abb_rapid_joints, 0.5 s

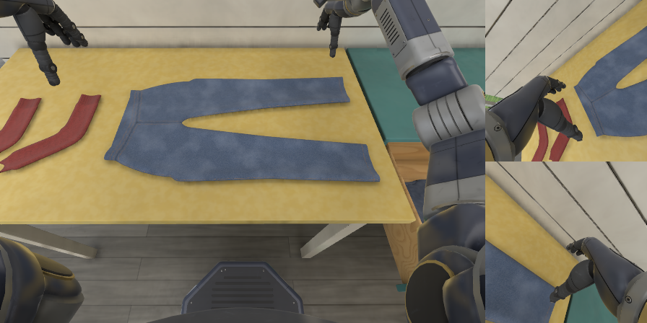R joints 24 83 -55 44 51 -65 5, 753 -247 949, 12 -6 -99, 99 13 11, 96, tips 15 -12 123, 21 106 124, 4 106 125, -13 107 122, -28 104 102. L joints 67 93 -51 97 79 -96 27, 485 327 1064, 0 0 -100, -100 0 0, 96, tips 15 12 123, 21 -106 124, 4 -106 125, -13 -107 122, -28 -104 102. Torso joints 466. Base. Head 0 58. Camera 103 0 1312, 53 0 -85, 0 -100 0
T_ROB_R: MoveAbsJ [23.9,83.5,-55.4,44.2,51.0,-65.2,5.2], vmax, fine, tool0;
T_ROB_R: g_MoveTo 96.0;
T_ROB_R: Set_thumb [15.0,-12.1,123.1];
T_ROB_R: Set_index [21.1,105.7,124.2];
T_ROB_R: Set_middle [4.0,106.3,125.3];
T_ROB_R: Set_ring [-12.5,106.7,121.6];
T_ROB_R: Set_little [-28.1,104.4,102.2];
T_ROB_L: MoveAbsJ [67.0,93.0,-50.9,97.1,79.5,-95.9,26.6], vmax, fine, tool0;
T_ROB_L: g_MoveTo 96.0;
T_ROB_L: Set_thumb [15.1,12.0,123.1];
T_ROB_L: Set_index [21.1,-105.7,124.2];
T_ROB_L: Set_middle [4.0,-106.2,125.3];
T_ROB_L: Set_ring [-12.5,-106.9,121.5];
T_ROB_L: Set_little [-28.1,-104.4,102.2];
Set_torso [465.9];
Set_base [0.0,0.0,0.0];
Set_head [0.0,58.0];

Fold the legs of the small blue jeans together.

T_ROB_R: MoveAbsJ [29.4,83.1,-63.5,40.4,60.0,-62.5,7.4], vmax, fine, tool0;
T_ROB_R: Set_thumb [14.9,-12.0,123.1];
T_ROB_R: Set_index [21.1,105.6,124.2];
T_ROB_R: Set_ring [-12.6,106.7,121.6];
T_ROB_L: MoveAbsJ [67.0,93.0,-50.9,97.1,79.5,-95.9,26.5], vmax, fine, tool0;
Set_head [-0.1,57.9];
